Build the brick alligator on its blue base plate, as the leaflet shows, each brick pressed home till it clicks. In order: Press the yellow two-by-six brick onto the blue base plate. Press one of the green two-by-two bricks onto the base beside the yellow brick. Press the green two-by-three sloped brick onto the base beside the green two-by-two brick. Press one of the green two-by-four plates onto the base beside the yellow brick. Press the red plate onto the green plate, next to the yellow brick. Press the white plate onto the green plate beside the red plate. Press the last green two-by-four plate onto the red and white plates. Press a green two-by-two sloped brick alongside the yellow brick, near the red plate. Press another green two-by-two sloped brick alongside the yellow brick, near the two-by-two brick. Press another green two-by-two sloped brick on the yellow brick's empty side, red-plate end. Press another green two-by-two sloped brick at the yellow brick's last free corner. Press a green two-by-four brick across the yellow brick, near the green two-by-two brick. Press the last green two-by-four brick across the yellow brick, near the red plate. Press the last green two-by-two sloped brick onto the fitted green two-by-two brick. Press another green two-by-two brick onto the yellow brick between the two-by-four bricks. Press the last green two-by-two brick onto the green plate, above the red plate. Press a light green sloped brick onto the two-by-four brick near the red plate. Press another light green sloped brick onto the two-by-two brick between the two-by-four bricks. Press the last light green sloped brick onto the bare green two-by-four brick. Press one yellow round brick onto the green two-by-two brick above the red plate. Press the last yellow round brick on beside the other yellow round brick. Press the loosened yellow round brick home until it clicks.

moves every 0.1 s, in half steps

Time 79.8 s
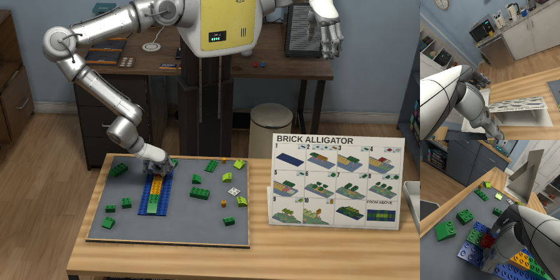C536 R456800609503600509599498490021t515525622i517577623m507547580r489544571e378687637 L581671600500600500465500594104t509510633i525388635m506387635r489387631e645641674

R504486505482500504500t500502500i500499501
R505484506486500504500t501505500i500496501
R503488505494500501500t501505500i501495500
Rt501505500i501494500
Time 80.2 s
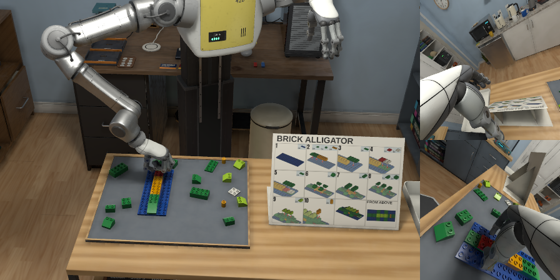C536 R456798609500600500599500489017t516527622i517575624m507547580r489544571e375687642 L581670600500600500465500594104t509510633i525388635m506387635r489387631e645641674

Rt501505500i501494500
Rt501505500i500495500
R502500504t501505500i500494500
Rt501505500i501494500
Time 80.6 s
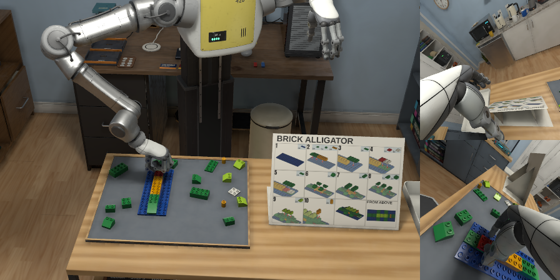C536 R456798609501600500599499490008t517533622i518568624m507547580r489544571e375688642 L581671600500600500465500594104t509510633i525388635m506387635r489387631e645641674

R502500504t501505500i501494500
R502502504t501505500i501494500
Rt501505500i500494500
R501502502t501505500i501494499
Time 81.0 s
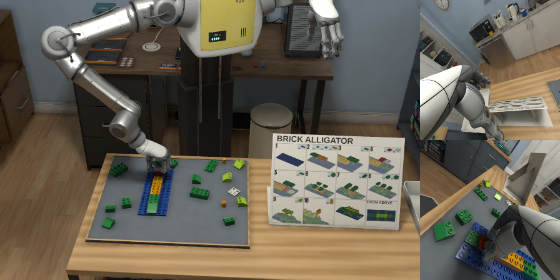C536 R456798609501600500599499490000t518540622i519560624m507547580r489544571e375688642 L581671600500600500465500594104t509510633i525388635m506387635r489387631e645641674

R501502502t501505500i501495499
R502502504t500502500i500498499
R502502504t501507497i501492496m500500499r500500498
R500504504t500503499i500496499m500500496r500500497
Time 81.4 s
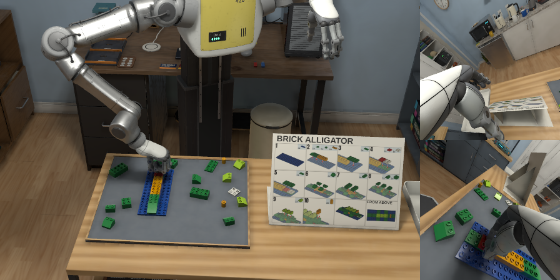C536 R456799609501600500599499490000t518543623i520557623m507547580r489544571e376689642 L581671600500600500465500594104t509510633i525388635m506387635r489387631e645641674

R499506503r500500497
R501514502i500498500m500500497r500500497
R501524502t501509496i502492496m500500497r500501497
R499532503t502517493i503487492m500500497
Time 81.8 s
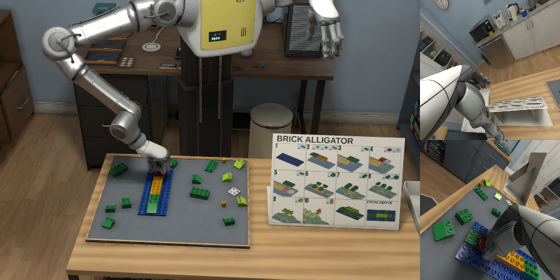C536 R457799609501600500599499490000t519543621i520554621m507547575r489544567e376689641 L582670601500600500465500594104t509510633i525388635m506387635r489387631e645641674

R497536504501500502500t502519492i503485491m500500497r500500497
R496536502t502519494m500500497r500501497
R495532503t502519495i503486494m500500497
R495522503t499495503i499505504m500500508r500499507
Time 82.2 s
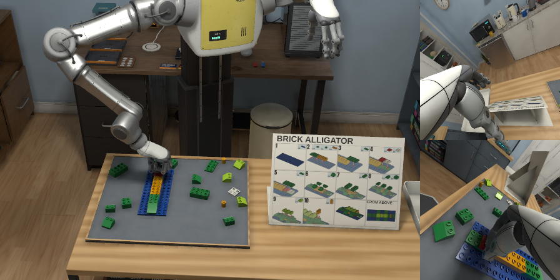C536 R457800609500600500599500490000t519543619i521553619m507547571r489545563e376690641 L582671601500600500465500594104t509510633i525388635m506387635r489387631e645641674

R495510503t499498503i499502504
R494496501r500499507
R496482500t499496502i498511504
R499474498t499493501i498516502
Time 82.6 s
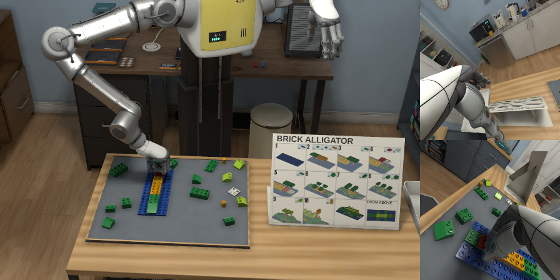C536 R456798609500600501599500490000t518540622i520557623m507547580r489543571e376688641 L581671600500600500465500594104t509510633i525388635m506387635r489387631e645641674

R499470494i498512500
R500478491i499505500
R501484488
R501492493
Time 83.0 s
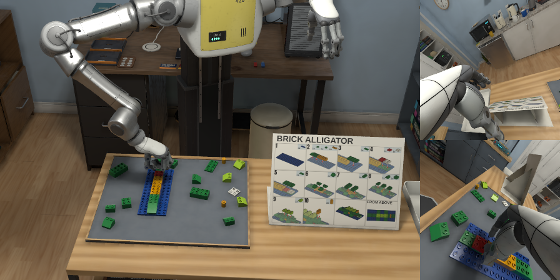C536 R456794607500600500599500490007t517534622i518568624m507547580r489544572e376684640 L581670600500600500465500594104t509510633i525388635m506387635r489387631e645641674

hold
hold
hold
R502516514
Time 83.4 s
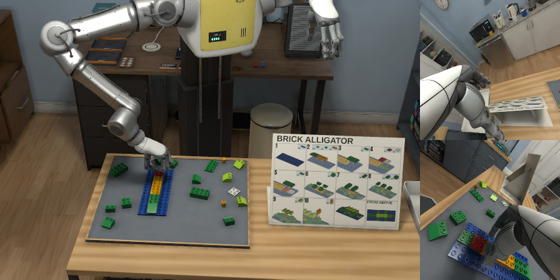C536 R456794606500600500599500490007t517534622i518568624m507547580r489544572e376683640 L581670600500600500465500594104t509510633i525388635m506387635r489387631e645641674

R503532525t500502500i500498500
R502520519t501505500i501495500
R502500508i501494500
R502496504t501505500i501494500
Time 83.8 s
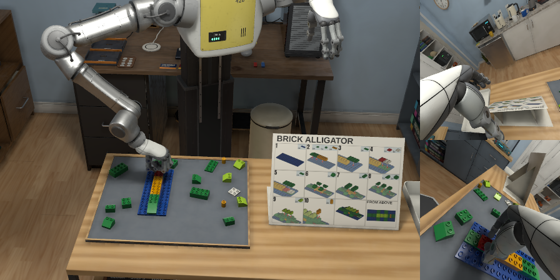C536 R456798609500600500599500490002t518538622i519564624m507547580r489544572e376687641 L581670600500600500465500594104t509510633i525388635m506387635r489387631e645641674

Rt501505500i501494500
R502502504t501505500i501494500
R501504502t501505500i500494499
R501506502t500502500i500498499
